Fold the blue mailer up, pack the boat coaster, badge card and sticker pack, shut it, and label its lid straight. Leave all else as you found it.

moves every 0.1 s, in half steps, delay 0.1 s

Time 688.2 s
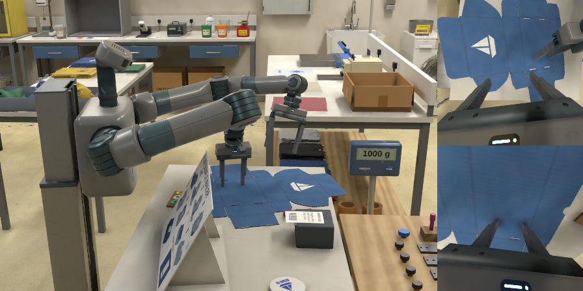C519 R509707722497598520401500484067e514606631 L557681746474593474406470485110e498629799

hold
L513514501507494497500
L539542501521484489500
L564568497534474482500e525498455
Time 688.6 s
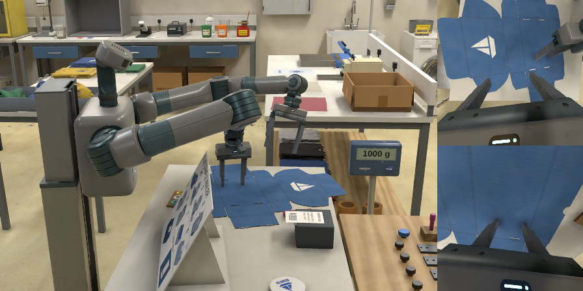C519 R509707722497598520401500484067e514606631 L557682746474593473406470484110e498629799

L579584497541468479500
L575594499541470479500
L561604501532476482500
L541598500522484486500
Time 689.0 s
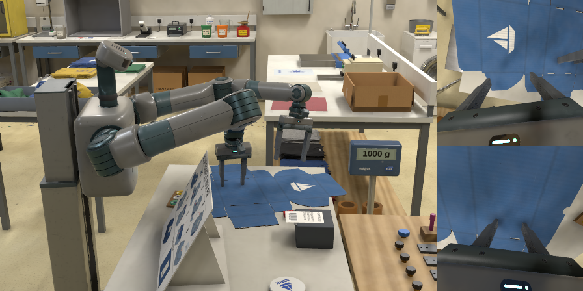C519 R509707722497598521401500484067e514606631 L568694746487599489408484465110e501630792

L522572500
L509540501
hold
hold
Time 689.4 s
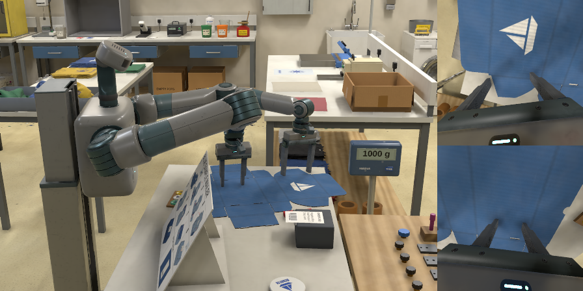C519 R509707722497598521401500484067e514606631 L573707746492600498410492458110e504635788

hold
L495502498
L488502496
L485502495
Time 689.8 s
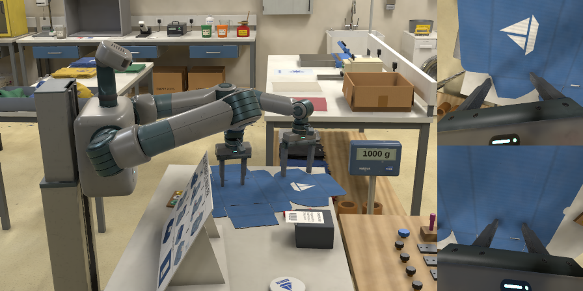C519 R509707722497598521401500484067e514606631 L573707746494600499410494457110e503636788

L480500493
hold
hold
hold
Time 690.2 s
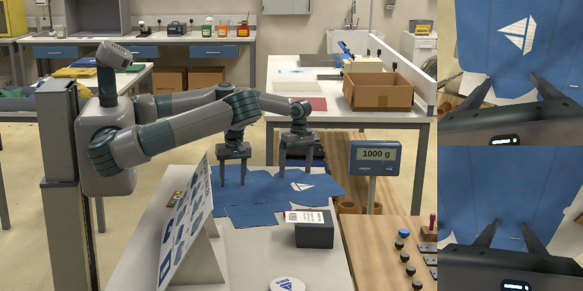C519 R509707722497598521401500484067e514606631 L572707746495600499410495458112e503635790

hold
L488500496
L487500495
L487498495
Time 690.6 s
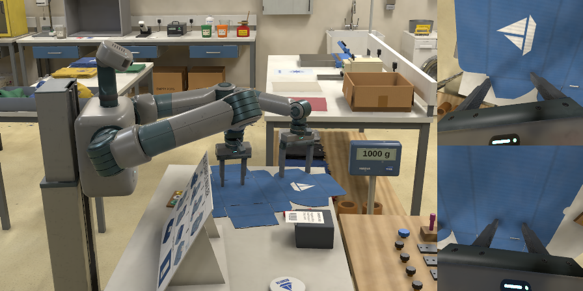C519 R509707722497598521401500484067e514606631 L572707746495600499410495458113e503635790

L487496495
L487488495500500504507
L486478493
L484458494e501478493
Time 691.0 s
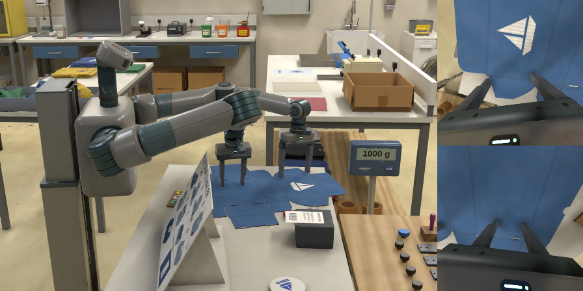C519 R509707722497598520401500484067e514606631 L572707746495600499410495457114e502635791

L480440493498502505500e498464496
L474426494
L466418492
L459418489
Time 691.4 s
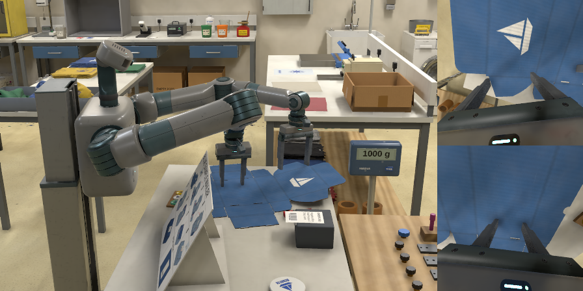C519 R509707722497598520401500484067e514606631 L570697745495600499410495457114e502630792

L454424489
L464444491
L480466498
hold
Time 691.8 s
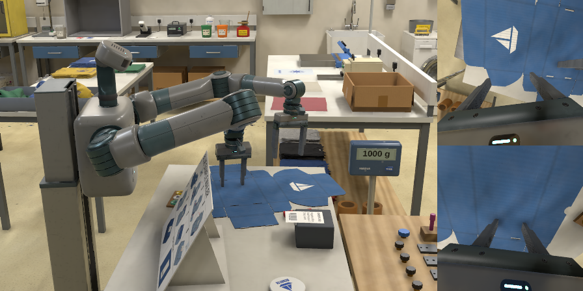C519 R509707722497598520401500484067e514606631 L564686744493600498410493458110e499624794

hold
hold
L499498498
hold
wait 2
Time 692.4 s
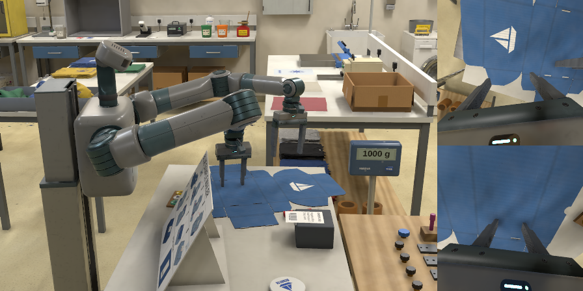C519 R509707722497598520401500484067e514606631 L563685744493600498410493458110e499623795

L500500500
L503502501
hold
L502502499
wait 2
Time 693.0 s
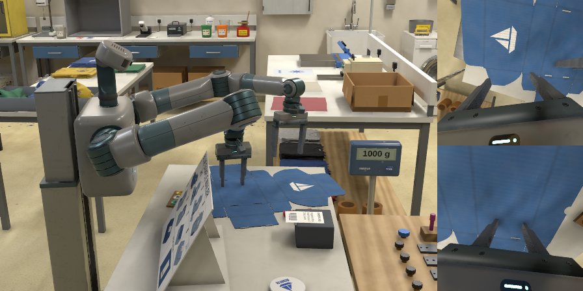C519 R509707722497598520401500484067e514606631 L564685744493600498410493458110e499623794

R499522498 L521538504
R499526498 L543578510502498499500
L553614513e527564461
L548622512e525566461
L532596508e515550474
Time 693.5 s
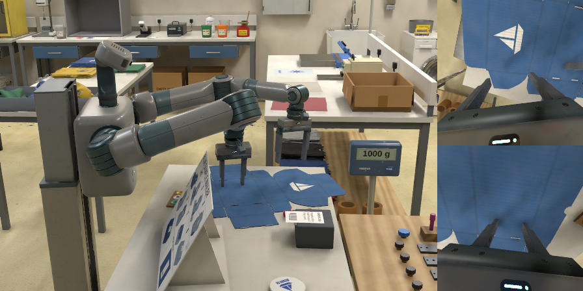C519 R509707722497598521401500484067e514606631 L569695745493600499410493457110e502629791

L515560505
L503526501
L493510499
L485504495
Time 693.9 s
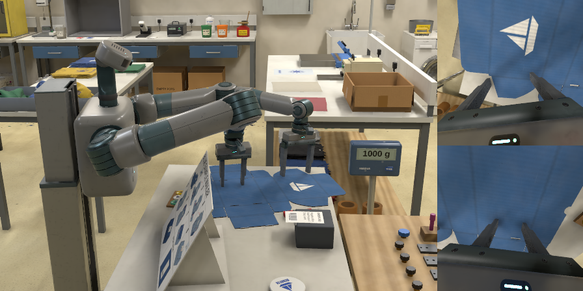C519 R509707722497598521401500484067e514606631 L573707746493600499410493457110e503635788

L478502494
L480502493
hold
L487498495
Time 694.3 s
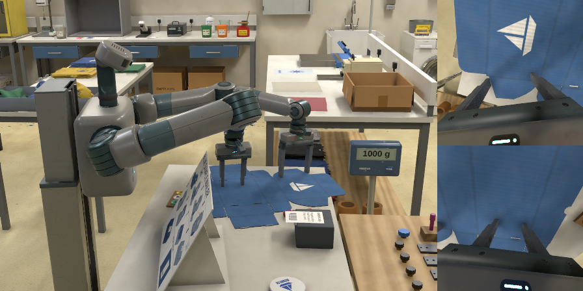C519 R509707722497598521401500484067e514606631 L571707745495600499410495457113e502635791

L488494496
L488488496
L488484496500500504506
hold
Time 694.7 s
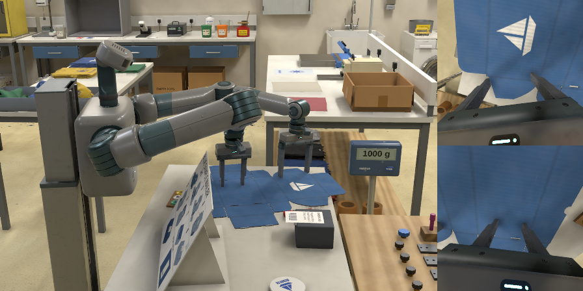C519 R509707722497598521401500484067e514606631 L571707745495600499410496457114e502634791

hold
hold
hold
hold
L487492495
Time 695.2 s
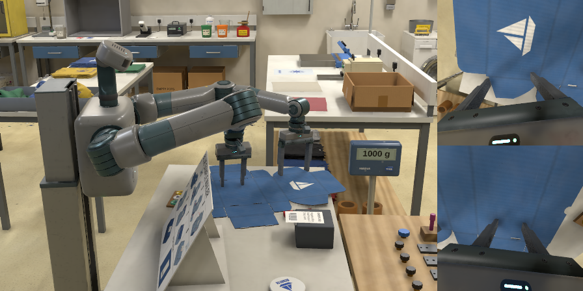C519 R509707722497598520401500484067e514606631 L571705745496600500410496457114e502633792

L485484495
L484478494
L484478494
L484484494
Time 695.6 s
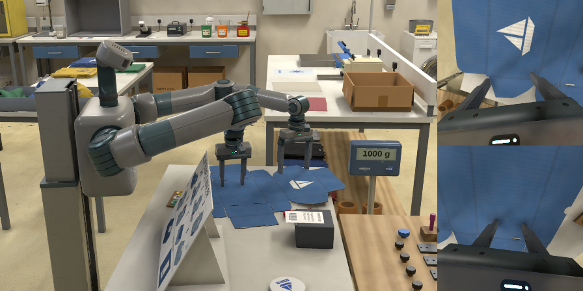C519 R509707722497598520401500484067e514606631 L571703745496600500410497457114e502632792

hold
hold
L487500495
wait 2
L482482494498500510500
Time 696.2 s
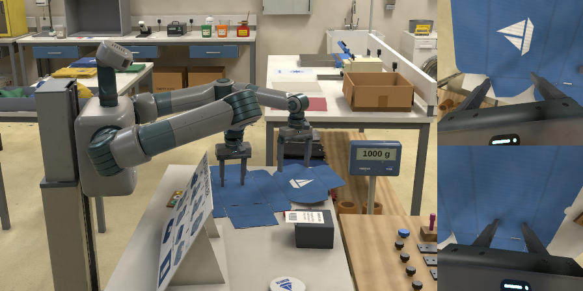C519 R509707722497598520401500484067e514606631 L570701745496600500410497457114e502631792

L478464494
L471444493497500514500
L464436491498502516500e501470487
L459434491496502517500e500468489
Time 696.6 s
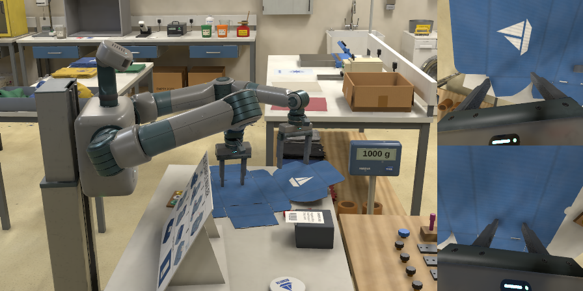C519 R509707722497598520401500484067e514606631 L569696745495600499410495456115e501629792

L454440489496502517500
R500526500 L461456490
L475480493
L507522501499502507500
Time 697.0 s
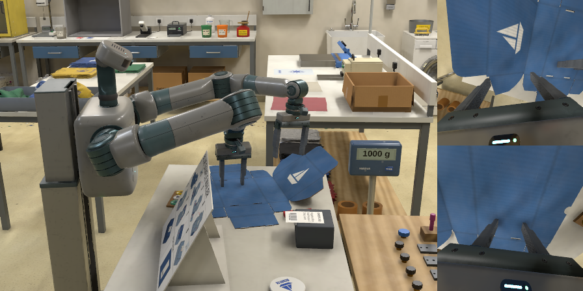C519 R509707722497598520401500484067e514606631 L565686744490600499410491457113e500623792

L547556513500500500500
L560592514
L556610514
L534592508500500504500
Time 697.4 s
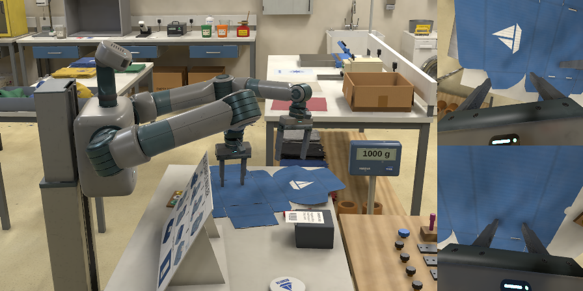C519 R509707722497598520401500484067e514606631 L568693745487599498410488457110e503628788

L515562505499500509500
L498530501499500509500e510516472
L487508499499500509500
L482472499499502507500
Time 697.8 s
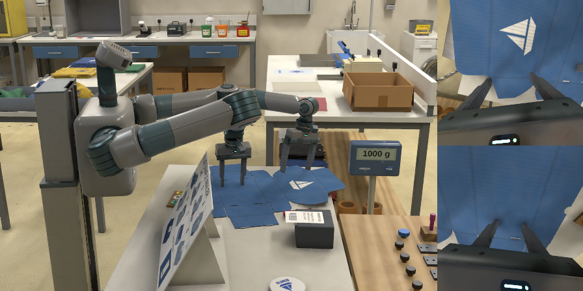C519 R509707722497598520401500484067e514606631 L572705746483599497411484457110e506636782

L480438498498504510500
L472412501495514513500
L460404504489524515500
L449414502478526509500
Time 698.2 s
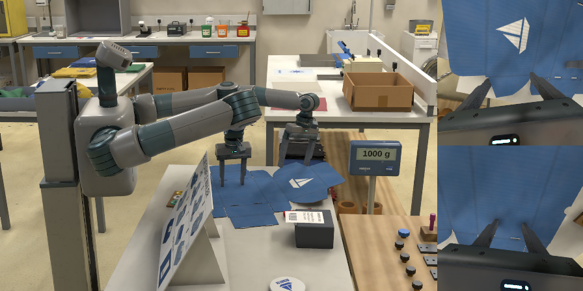C519 R509707722497598520401500484067e514606631 L570698746478598497411479460111e506632781

L442434500467524503500e471484575
L436448498459520500500e461496594
L438456498456516499500
L454470498468512500500
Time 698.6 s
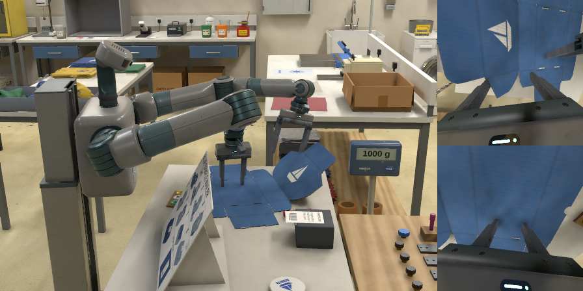C519 R509707722497598520401500484067e514606631 L562685746475596486407473475111e501628792

hold
hold
hold
hold
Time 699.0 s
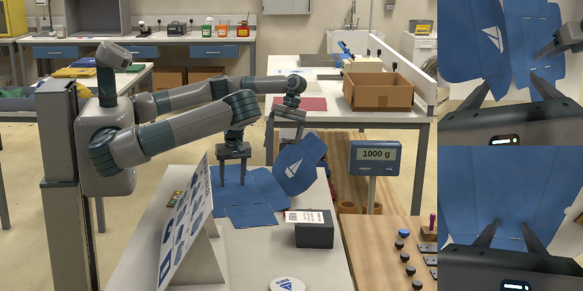C519 R509707722497598520401500484067e514606631 L556681746475593474406470484111e497629800

L497500499498500501500
hold
hold
L499502498501500502460
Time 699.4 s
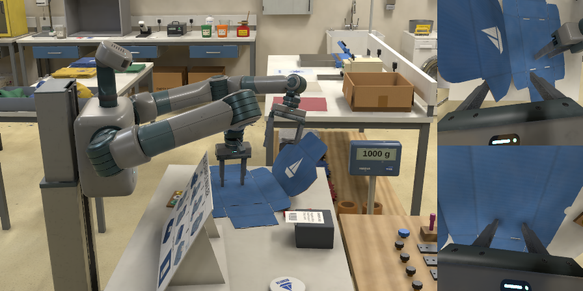C519 R509707722497598520401500484067e514606631 L556681746475593473406470484111e497629801

L500502500501500502460
L499502498501500502460
L497502499500500500460
L497500499500500500460
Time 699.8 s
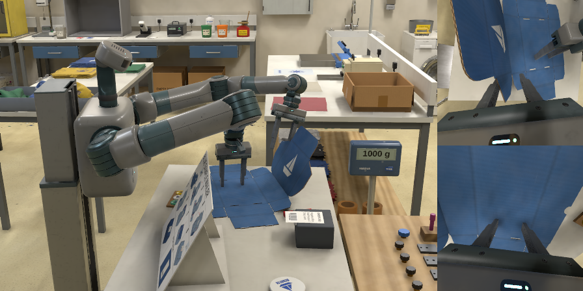C519 R509707722497598520401500484067e514606631 L556681746474593473406469484040e497629800

L498500501500500500468
L500500500
hold
L493486499501500497500
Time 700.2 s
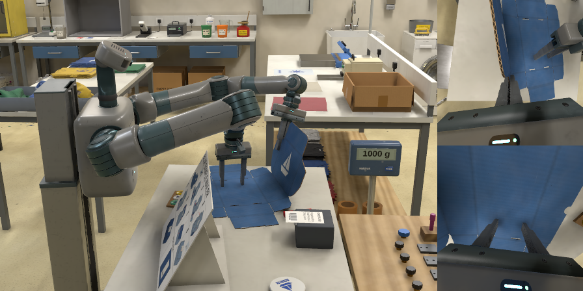C519 R509707722497598520401500484067e514606631 L556681746473592473406468484003e497629800

L477458497501500493500
L456434492503500486500
L433424489503500481500
L416432485504500479500e443460571
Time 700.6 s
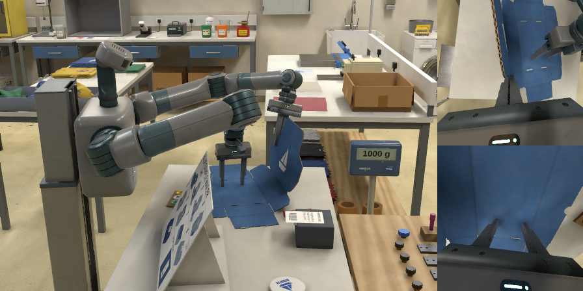C519 R509707722497598520401500484067e514606631 L552675745479594474405474484003e495627804

L406446483503502477500e442466570
L404462484503502477500e443474565
L404478484503502477500e445484560
L420490486502502484500e456492546
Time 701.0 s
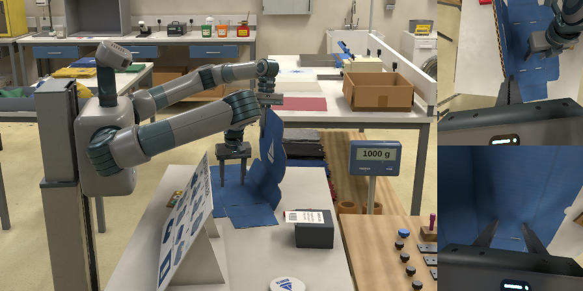C519 R509707722497598520401500484067e514606631 L539666743495597477402491483003e485620816

L446500490
L472504494499502503500
hold
hold
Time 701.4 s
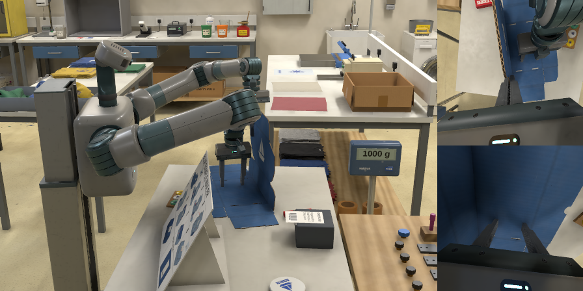C519 R509707722497598520401500484067e514606631 L531665742503598478401500483003e479619822

hold
L528512499485500521540
L556518500473498535540
L573532498459494543540
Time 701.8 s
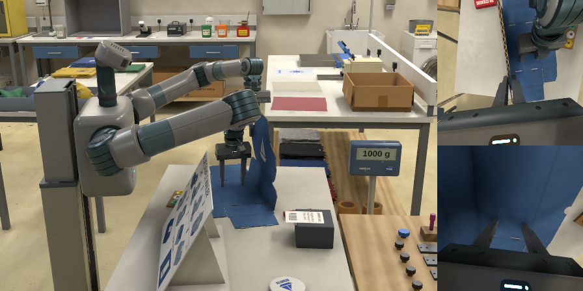C519 R509707722497598520401500484067e514606632 L532665742499597475402495483026e479619822

L569544493453492539529
L550560486448488532500
L532576482445486525500
L508592477444482517500e473610535
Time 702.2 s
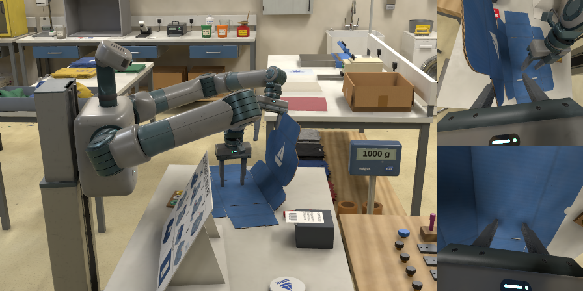C519 R509707722497598520401500484067e514606632 L542673740480585451406469484070e485630818

L486604476446480505500
L466606475450480490500
L454602478455482475500
L451588481464486461500
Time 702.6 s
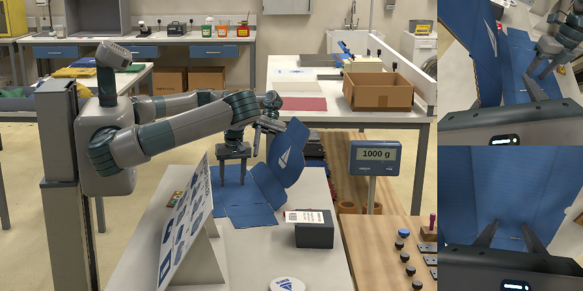C519 R509707722497598520401500484067e514606631 L541689737485567427408463485071e478648825

L442580481472492453500
L447562481480496448500e400552557
L460538488488498446500
L473524492495498461500
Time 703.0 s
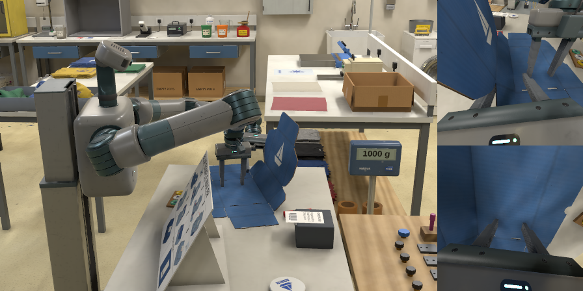C519 R509707722497598520401500484067e514606631 L534700735506556417402487484071e461661837

L482514494497500477500
hold
hold
hold
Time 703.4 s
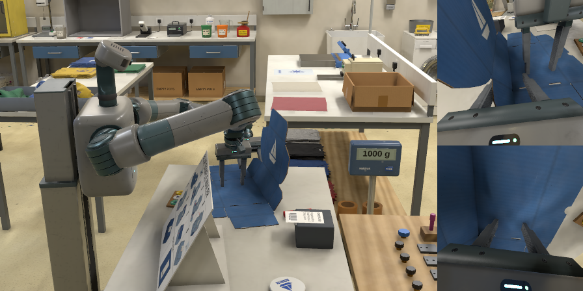C519 R509707722497598520401500484067e514606631 L531702734514553416401500483070e453663841

hold
L499498498503500501460
L499498498503500501460
L498498496502500499460
L498500496500500500469
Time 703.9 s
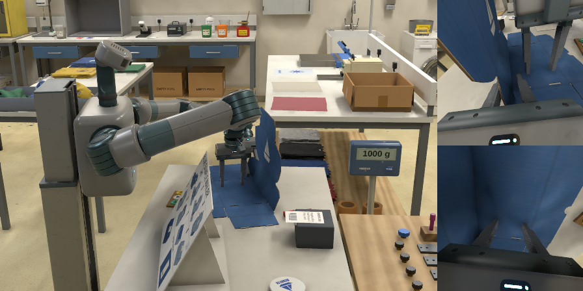C519 R509707722497598520401500484067e514606632 L531702734514553417401500483031e453663841

hold
hold
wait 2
R497518499
R492502497
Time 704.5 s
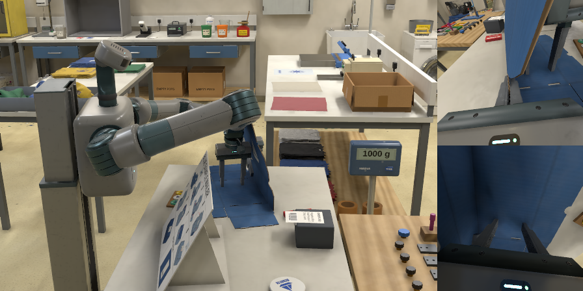C519 R509707722497598520401500484067e514606632 L531702734514553416401499483003e453663841

R491488495500498500500
R490476496
R488472507499502498500 L510502509500504496500
R484476530495510498500e488472548 L527502528501512497500
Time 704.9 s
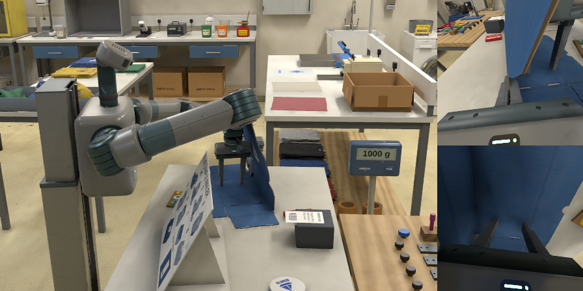C519 R508705722497598520401500483068e514606631 L531702734513553416401499483003e453663841

R480488552490516496500 L543502547501518497500
R479496565487520495500 L555502559501522497500
R476500568485520495500 L557502563501522497500
R475500569487520495500 L558502562501522497500
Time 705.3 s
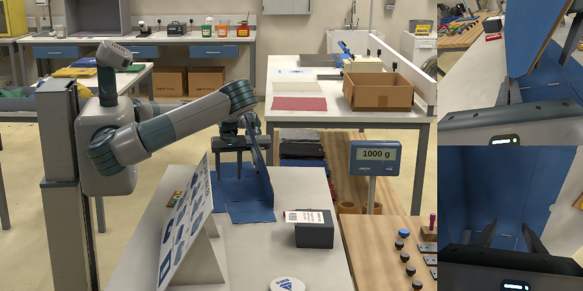C519 R505703730500599514400501492068e511601641 L538702741505553415400499493003e457664839

R476500566487520495500 L558502562501524497500
R474498567486522493500 L559502564501524497500
R476500568486522493500 L552502556501520497500
R475500569486520493500 L540502544501516497500
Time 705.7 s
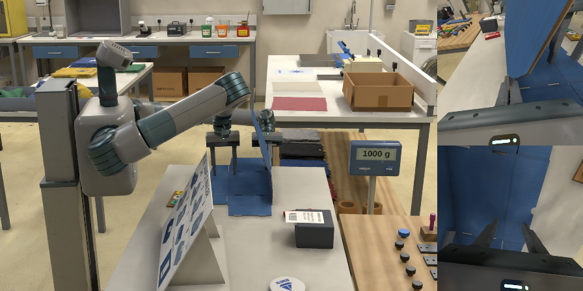C519 R502703741504600506400504503068e507599659 L547702752494553415400499506003e467665832

R478500557488516496500 L527502528
R485498537492510497500
hold
hold
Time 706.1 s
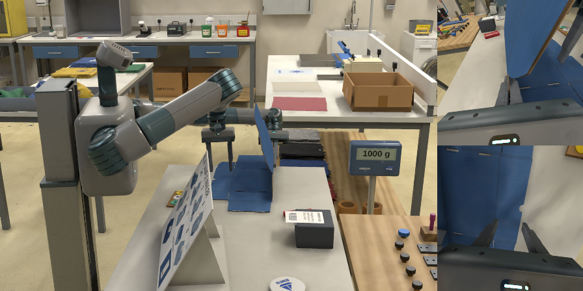C519 R499703750507600499401507511068e501599674 L551702756490553416401499511003e474665826

hold
R499500498
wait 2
R501500497
hold
R501500497
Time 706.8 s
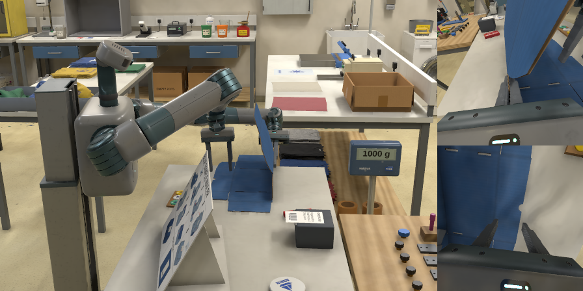C519 R498703750507600499401507512068e501599675 L551702756490553416401499511003e474665826

hold
hold
R500516494
R500532489500498500500
R502530488
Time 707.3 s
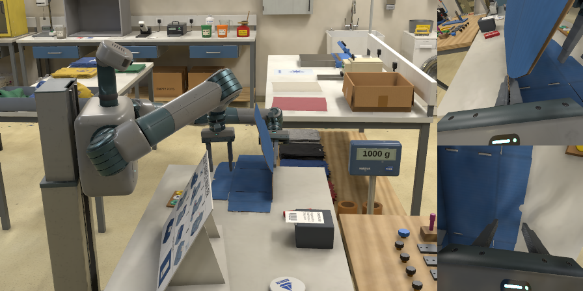C519 R499704750507600499401507512068e501600674 L551702756490553416401499511003e474665826

R505518491
R513506495
R521504493
R524504494
